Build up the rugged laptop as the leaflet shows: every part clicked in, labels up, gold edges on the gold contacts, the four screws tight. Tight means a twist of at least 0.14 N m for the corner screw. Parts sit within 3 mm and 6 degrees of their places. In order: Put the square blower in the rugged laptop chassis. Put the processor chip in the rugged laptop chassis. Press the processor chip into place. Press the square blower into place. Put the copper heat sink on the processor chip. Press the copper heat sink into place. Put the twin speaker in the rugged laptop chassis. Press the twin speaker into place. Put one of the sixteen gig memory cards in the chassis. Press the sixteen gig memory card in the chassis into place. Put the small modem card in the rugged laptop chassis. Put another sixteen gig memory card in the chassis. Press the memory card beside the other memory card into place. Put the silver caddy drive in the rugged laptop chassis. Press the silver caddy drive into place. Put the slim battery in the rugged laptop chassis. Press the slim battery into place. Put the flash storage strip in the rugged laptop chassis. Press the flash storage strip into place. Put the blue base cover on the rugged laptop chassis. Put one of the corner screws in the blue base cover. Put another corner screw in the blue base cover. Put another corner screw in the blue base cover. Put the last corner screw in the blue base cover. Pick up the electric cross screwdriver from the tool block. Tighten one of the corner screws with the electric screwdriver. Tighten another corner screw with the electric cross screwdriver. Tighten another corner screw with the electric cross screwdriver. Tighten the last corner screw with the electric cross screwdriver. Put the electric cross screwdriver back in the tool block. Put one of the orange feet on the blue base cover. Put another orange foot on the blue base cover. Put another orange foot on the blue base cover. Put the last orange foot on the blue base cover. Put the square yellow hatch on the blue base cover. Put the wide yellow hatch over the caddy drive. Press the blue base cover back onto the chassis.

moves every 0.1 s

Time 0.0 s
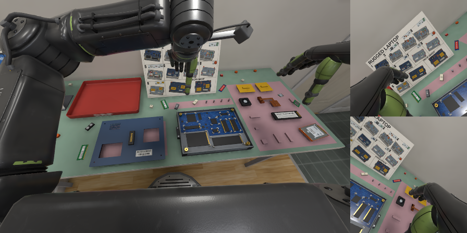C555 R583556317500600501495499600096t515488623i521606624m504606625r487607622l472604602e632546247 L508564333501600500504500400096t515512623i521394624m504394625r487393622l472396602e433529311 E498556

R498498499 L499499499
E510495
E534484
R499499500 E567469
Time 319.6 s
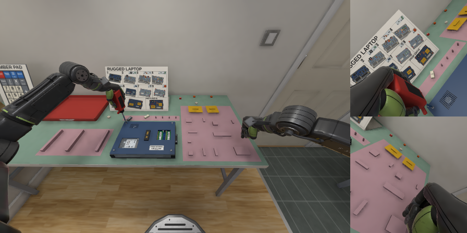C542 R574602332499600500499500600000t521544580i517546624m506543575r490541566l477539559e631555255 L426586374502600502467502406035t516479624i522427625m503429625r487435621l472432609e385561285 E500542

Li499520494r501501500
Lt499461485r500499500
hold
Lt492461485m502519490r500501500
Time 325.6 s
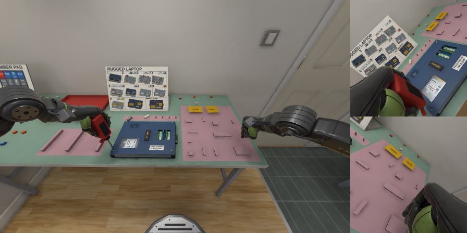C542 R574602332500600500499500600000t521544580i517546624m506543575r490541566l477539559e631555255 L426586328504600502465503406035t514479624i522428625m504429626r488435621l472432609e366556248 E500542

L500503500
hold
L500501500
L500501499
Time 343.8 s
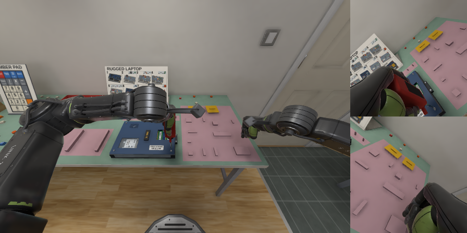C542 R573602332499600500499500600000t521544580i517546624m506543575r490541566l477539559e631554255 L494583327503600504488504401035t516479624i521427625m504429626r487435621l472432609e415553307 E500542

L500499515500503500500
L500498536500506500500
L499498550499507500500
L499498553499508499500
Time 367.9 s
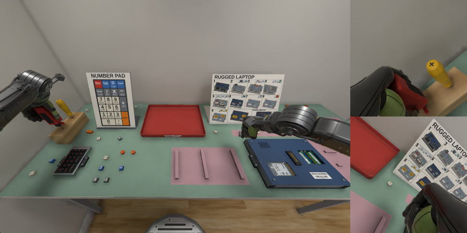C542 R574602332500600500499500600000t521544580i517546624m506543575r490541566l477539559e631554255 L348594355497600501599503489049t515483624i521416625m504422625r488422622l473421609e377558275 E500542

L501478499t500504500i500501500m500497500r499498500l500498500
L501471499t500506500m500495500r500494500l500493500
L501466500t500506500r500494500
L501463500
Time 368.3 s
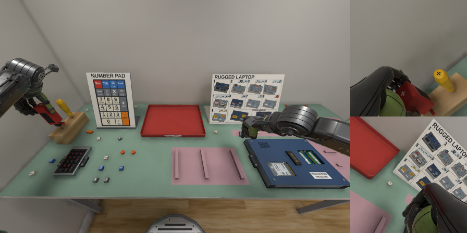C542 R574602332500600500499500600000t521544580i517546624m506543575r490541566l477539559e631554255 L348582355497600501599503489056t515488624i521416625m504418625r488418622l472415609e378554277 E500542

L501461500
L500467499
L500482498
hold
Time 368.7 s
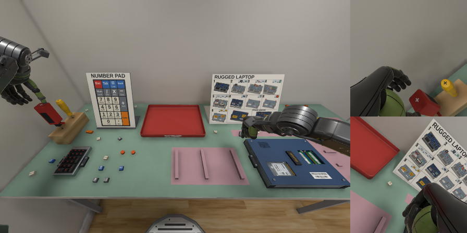C542 R574602332500600500499500600000t521544580i517546624m506543575r490541566l477539559e631554255 L348570355497600501599503489058t515490624i521417625m504417625r488416622l473414609e380549279 E500542

L500499499
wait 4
L500499499
hold
hold
hold
Lt500502501i499498501m500502500
Lt500508501i498491501m500518492r500509498l500504500
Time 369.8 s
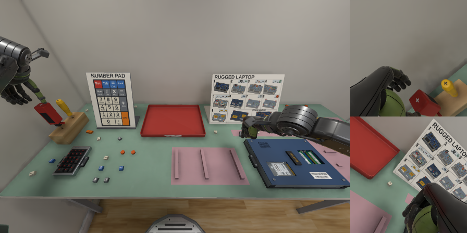C542 R574602332500600500499500600000t521544580i517546624m506543575r490541566l477539559e631554255 L348570355497600501599503489058t515490624i521416626m504417625r488416622l473414609e380549279 E500542

Lt500515500i496484500m501534474r501532483l503524497
Lt500518499i495482498m502534457r502542458l507544478
Lt500515498i496488497m501520464r502530452l505540457
Lm501506481l503519456
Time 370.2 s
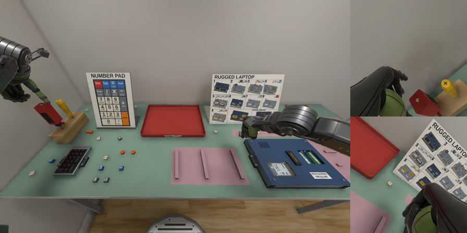C542 R574602332500600500499500600000t521544580i517546624m506543575r490541566l477539559e631554255 L348570355497600501599503489068t515509624i516396624m505456584r489459582l479459587e380549279 E500542

Lm501502493r501501488l500502474
Li500499500m500500495l500499493
Lr500500496l501500497
hold
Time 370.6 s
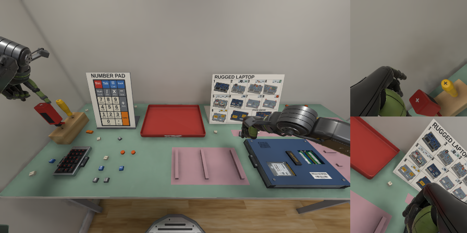C542 R574602332500600500499500600000t521544580i517546624m506543575r490541566l477539559e631554255 L348570355497600501599503489072t515512623i515394623m506457575r490460569l479461561e380549279 E500542

L500500498t500494501i500504501m500500499
L500511486500506500500t501484501i500512502
L500525470500514500500t501484499i500512501
L499533460500518499500t500488495i500514495e468513440
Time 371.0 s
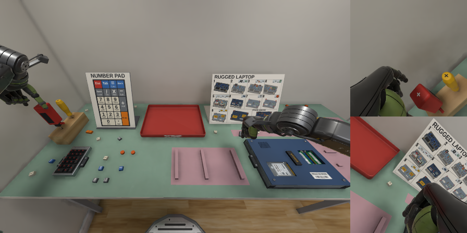C542 R574602332499600500499500600000t521544580i517546624m506543575r490541566l477539559e631554254 L347575349497600501598503480052t515498624i515405625m506457574r490460566l479461559e374553270 E500542

L500534458500519499500t500489488i500512489
L506534460499521499500t501489485i501513483
L515532463499523498500t501489488i501510488
L530524472499523498500t501488493i501510493
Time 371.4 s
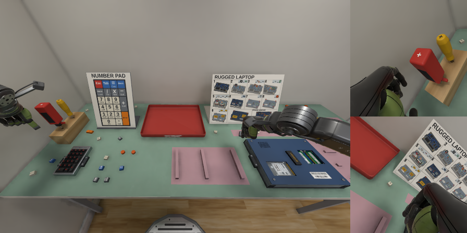C542 R574602332500600500499500600000t521544580i517546624m506543575r490541566l477539559e631554255 L350590333498600501587502451029t517484609i516423609m506457574r490460566l479461559e366554244 E500542

L543515481500523499500t500494498i500502498
L550507491500522499500t500492497i501508497m500500498r500499498l500499499
L552502498499520499500t500499499i500504500m500499500r500499500l500499500
L553500501499519499500i500504501l500500501
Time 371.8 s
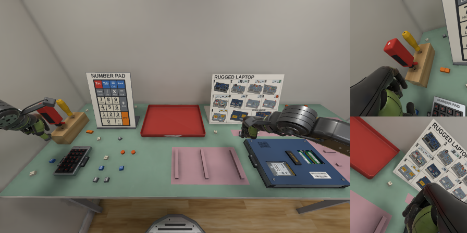C542 R574602332500600500499500600000t521544580i517546624m506543575r490541566l477539559e631554255 L370595328499600501567502426016t517475605i517431606m506457573r490460565l479461559e365552235 E500542

L554500501499518499500t501500501m500500501r500500501
L553499501500518499500t500494499i501508498m500500499r500500499l500500499
L552499501500519499500t500499501i500501500m500501500r500501500l500500499
L553499501499519499500i500499500l501500500
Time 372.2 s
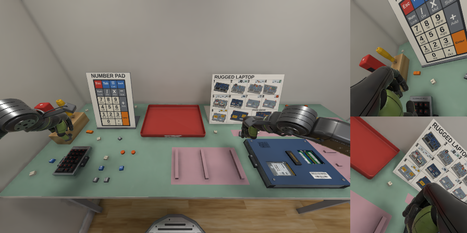C542 R574602332500600500499500600000t521544580i517546624m506543575r490541566l477539559e631554255 L393595329500600501544501410011t517472606i518435607m506457573r490460566l479461559e366553239 E500542

L552499501499518499500t500502501m500500501l500500501
L552499501500518499500
L552500501500519499500r500499500e504503526
L547508501499520500500
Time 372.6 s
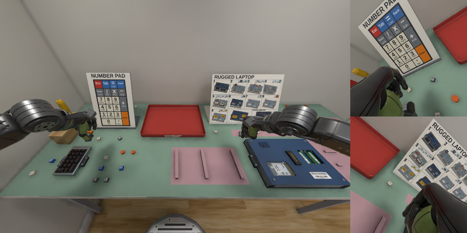C542 R574602332500600500499500600000t521544580i517546624m506543575r490541566l477539559e631554255 L416595329500600500517500402015t517474607i517432607m506457574r490460566l479461560e367556250 E500542

L541517501499520500500
L528528499500519499500
L515534499500517499500
L507537498500515500500
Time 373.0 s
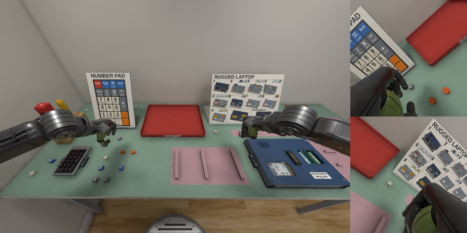C542 R574602332500600500499500600000t521544580i517546624m506543575r490541566l477539559e631554255 L429606330500600499489499401015t517474607i517432607m506457574r490460566l479461560e368559254 E500542

L504538499500514500500
L502538499500513499500
L502537499500513499500
L502524499500509500500
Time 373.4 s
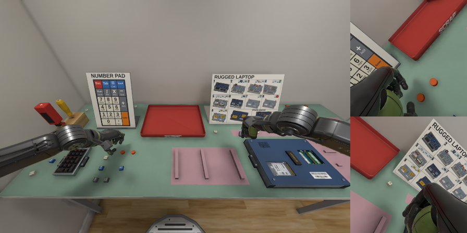C542 R574602332500600500499500600000t521544580i517546624m506543575r490541566l477539559e631554255 L431623329500600499469499405015t517474607i517432607m506457574r490460566l479461560e368563254 E500542

L501509499
hold
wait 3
L499499500
hold
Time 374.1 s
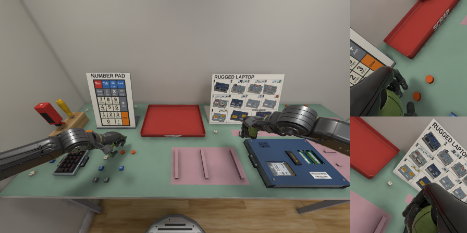C542 R574602332500600500499500600000t521544580i517546624m506543575r490541566l477539559e631554255 L431625329500600499466499406015t517474607i517432607m506457574r490460566l479461560e369563254 E500542

L499499500
hold
L500499500
hold
L501502500
L502509500
L502516500
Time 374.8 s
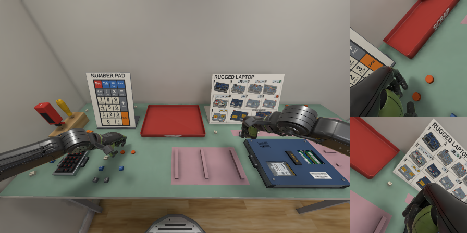C542 R574602332500600500499500600000t521544580i517546624m506543575r490541566l477539559e631554255 L431627330500600499466499406015t517474607i517432607m506457574r490460566l479461560e369564255 E500542

L502517500
L502515500
L501512500
L501508499
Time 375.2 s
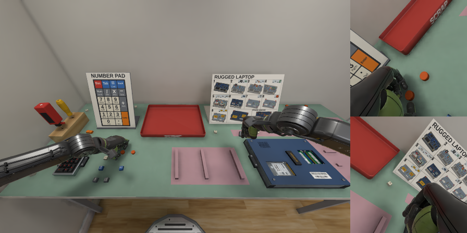C542 R574602332500600500499500600000t521544580i517546624m506543575r490541566l477539559e631554255 L432634330500600499466499406015t517474607i517432607m506457574r490460566l479461560e370567256 E500542

L501503499
L500502499
hold
Li499499502
Lt501495500i500504501
L500501498
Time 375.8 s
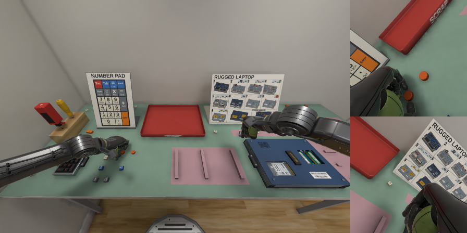C542 R574602332500600500499500600000t521544580i517546624m506543575r490541566l477539559e631554255 L432634331500600499466499406014t517474606i517433607m506457574r490460566l479461560e370567256 E500542

L500501498i500504501
Lt500498500i500504501
Li501504501
Lt500498500i501505500
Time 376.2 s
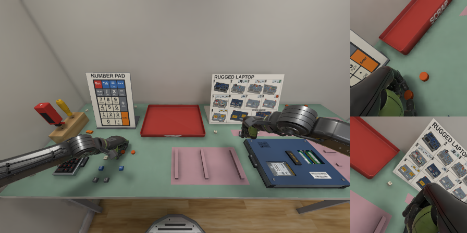C542 R574602332500600500499500600000t521544580i517546624m506543575r490541566l477539559e631554255 L432634330500600500466500406008t518469607i518436608m506457574r490460566l479461560e370567256 E500542

Lt500502500i500501500
L500501498t500499499i500502499m500500498r500500498l500500499
Lm500500497r500500497l501500497
Lt500497498i500503499m500500497
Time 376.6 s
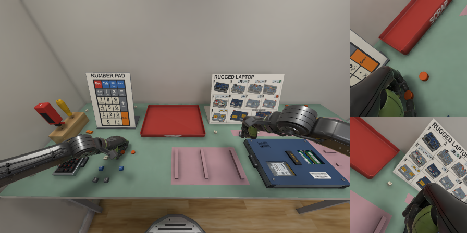C542 R574602332500600500499500600000t521544580i517546624m506543575r490541566l477539559e631554255 L432634330500600499466499406007t517469606i518438607m506457573r490460565l479461559e370567256 E500542

Lm500500497r500500497l501500497
Lm500500497r500500497
Lt500498500m500500497l500500498
L500498499500500500500m500500497r500499498l500499498
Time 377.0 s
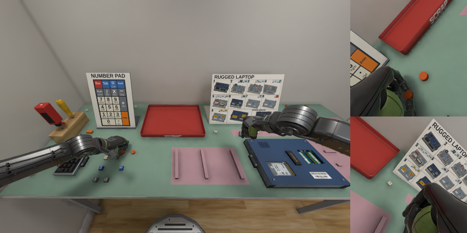C542 R574602332500600500499500600000t521544580i517546624m506543575r490541566l477539559e631554255 L432634330500600499466499406006t517468606i518438607m506457569r491460561l479461555e370567256 E500542

L500496499m500499498
L500491500
L500486500i501504499r499499499
L500479500
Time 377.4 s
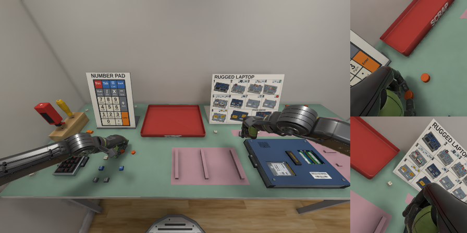C542 R574602332500600500499500600000t521544580i517546624m506543575r490541566l477539559e631554255 L432631330500600499466499406007t517469606i518438608m506456567r490459560l479460554e369566256 E500542

L500470500
L500468500
L500481499
L500494499
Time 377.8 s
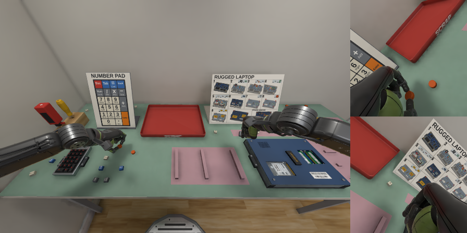C542 R574602332500600500499500600000t521544580i517546624m506543575r490541566l477539559e631554255 L432620330500600499466499406006t517469606i518439608m506456567r490458559l479460554e369563255 E500542

Lt501497499
hold
B500499500
B500493500
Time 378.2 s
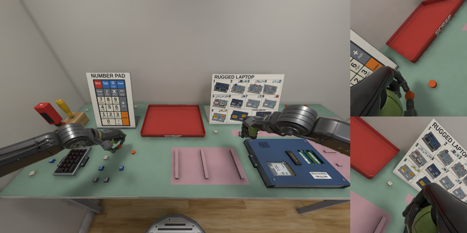C542 R574602332500600500499500600000t521544580i517546624m506543575r490541566l477539559e631554255 L432620330500600499466499406006t518469607i518439608m506456567r490458559l479460554e369563255 E500542

B500485500
B500476501
B501467501
B501458501
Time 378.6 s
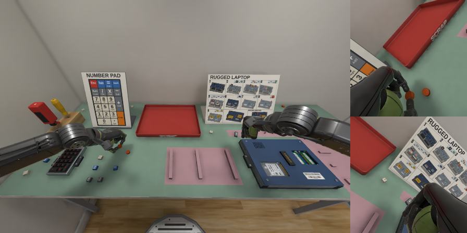C542 R574602332500600500499500600000t521544580i517546624m506543575r490541566l477539559e632554255 L433621330500600499466499406006t518469607i518439608m506456567r490458559l479460554e370563255 E500542

B501452501
B501447501
B501442501
B501438501
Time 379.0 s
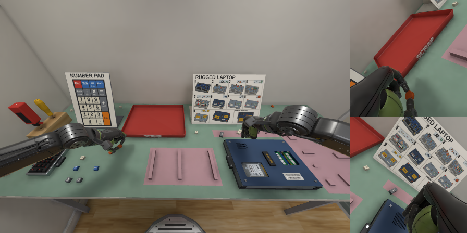C542 R574602332500600500499500600000t521544580i517546624m506543575r490541566l477539559e631554255 L432620330500600499466499406006t518469607i518439608m506456567r490458559l479460554e369563255 E500542

B501436501
B501435501
B501435502
B501437502
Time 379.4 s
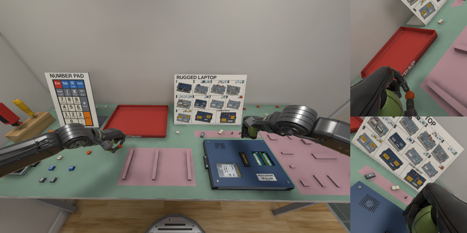C542 R574602332500600500499500600000t521544580i517546624m506543575r490541566l477539559e631554255 L432620330500600499466499406006t518469607i518439608m506456567r490458559l479460554e369563255 E500542

B501440501
B501443501
B501449501
B500456501
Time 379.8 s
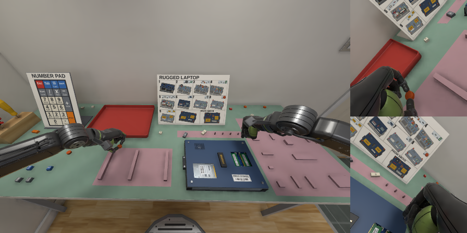C542 R573602332499600500499500600000t521544580i517546624m506543575r490541566l477539559e630554255 L431620330499600499466499406006t518469607i518439608m506456567r490458559l479460554e368563255 E500542

B500462501
B501470501
B501479500
B500488500
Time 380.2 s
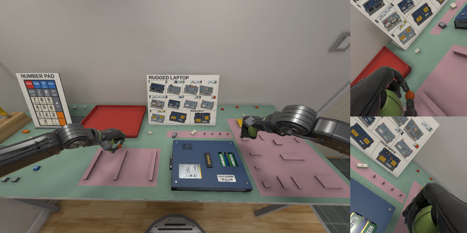C542 R573602332499600500499500600000t521544580i517546624m506543575r490541566l477539559e630554255 L431620330500600499466499406006t518469607i518439608m506456567r490458559l479460554e367563255 E500542

hold
hold
hold
hold
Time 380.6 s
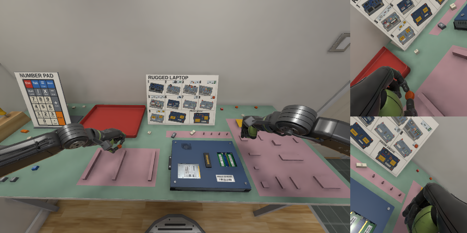C542 R574602332500600500499500600000t521544580i517546624m506543575r490541566l477539559e631554255 L432621330500600499466499406006t518469607i518439608m506456567r490458559l479460554e369563255 E500542

hold
L523499502
L544499505
L553500507
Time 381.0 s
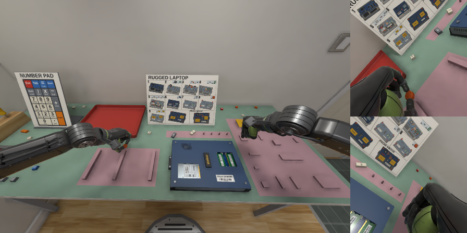C542 R574602332500600500499500600000t521544580i517546624m506543575r490541566l477539559e631554255 L441620331500600499466499406006t518469607i518439608m506456567r490458559l479460554e372566263 E500542

L552500507
L552499506501501500500
R499498499 L552498506e533513542
L552499505
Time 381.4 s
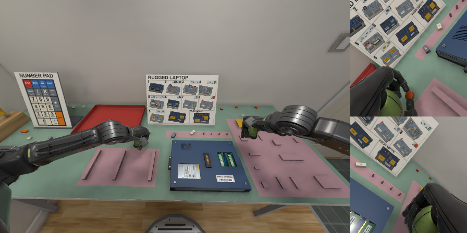C542 R574602332500600500499500600000t521544580i517546624m506543575r490541566l477539559e631554255 L464621334500600499465499406006t518469607i518439608m506456567r490458559l479460554e384574281 E500542

L552499505
L551499506
L551499506501501500500
L551499505e547504528
